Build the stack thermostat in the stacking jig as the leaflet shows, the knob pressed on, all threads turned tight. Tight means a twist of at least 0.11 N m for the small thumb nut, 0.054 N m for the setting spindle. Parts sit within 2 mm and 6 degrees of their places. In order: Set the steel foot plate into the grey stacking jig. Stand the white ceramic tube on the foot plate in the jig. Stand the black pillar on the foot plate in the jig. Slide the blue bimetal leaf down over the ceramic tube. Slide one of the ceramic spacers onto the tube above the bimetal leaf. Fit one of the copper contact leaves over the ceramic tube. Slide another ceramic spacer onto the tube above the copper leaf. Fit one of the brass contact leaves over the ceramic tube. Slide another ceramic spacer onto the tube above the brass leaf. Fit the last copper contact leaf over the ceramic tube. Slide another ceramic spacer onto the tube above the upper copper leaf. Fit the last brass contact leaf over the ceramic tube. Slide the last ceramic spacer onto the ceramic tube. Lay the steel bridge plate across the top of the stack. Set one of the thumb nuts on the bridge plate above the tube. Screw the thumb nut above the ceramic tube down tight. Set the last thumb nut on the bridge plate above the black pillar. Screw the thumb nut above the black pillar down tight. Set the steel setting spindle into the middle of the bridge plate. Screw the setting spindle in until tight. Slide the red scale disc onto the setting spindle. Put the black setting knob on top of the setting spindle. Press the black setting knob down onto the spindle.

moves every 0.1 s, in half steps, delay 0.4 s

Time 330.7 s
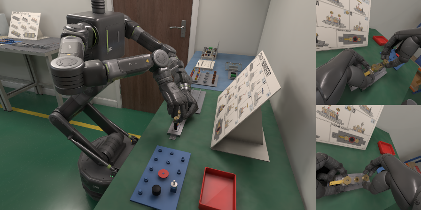C530 R517605407500600500576500435019t514528624i524562626m506563625r490540561l479540555e426554386 L522614421446547430421501561005t515468624i516439625m507456565r490458557l479459552e510582545

R500498500502430497500t500505500i500494500m500495500r500500503l501500502
R500500503501460498500
R500500503t500505500i500494500m500494500
Rt500499500i500494500m500494500
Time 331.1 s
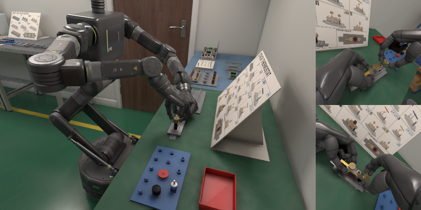C530 R517605407499600500600501500023t515528624i524566626m506566625r490540563l478539558e418551385 L522614421446547430421500561005t515468624i516439625m507456565r490458557l479459552e510582545

R499498502500518500500i500493500m500499500
R499500502500548500500t500506499i499498499m500498499l500500499
R496500502500574500500t501511497i499498498m500498498r500500497l500500498
R498498503500590500500i499499498l500500497
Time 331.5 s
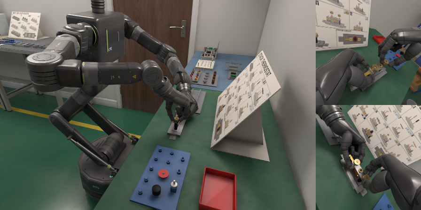C530 R517605407500600500597500525014t515531625i524560626m506560626r490540566l479539560e419551385 L522614421446547430421500561005t515468624i516439625m507456565r490458557l479459552e510582546

R499498502500600500500t501508498i499497499m500496498r500500497
R502498501498606499500m500494498r500500497l501500497
R500496503498614499500t501506499i499496499r500500497
R500496503500616500500r500500497l500501498e593516525
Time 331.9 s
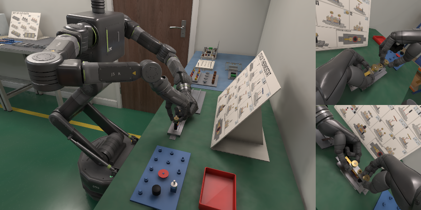C530 R517606407499600500600501492012t515532624i524558626m506561626r491540564l479539558e419552385 L522614421446547430421500561005t515468624i516439625m507456565r490458557l479459552e510582545

R500498503500616500500t501507498i499497499m499496498l500500498
R500498503500592500500t501503499i500499499m500498499r500501500l500500499
R498498503499550502500t500500499i500501500m501500500r500500501l500500501
R498496503t500499500m500501500
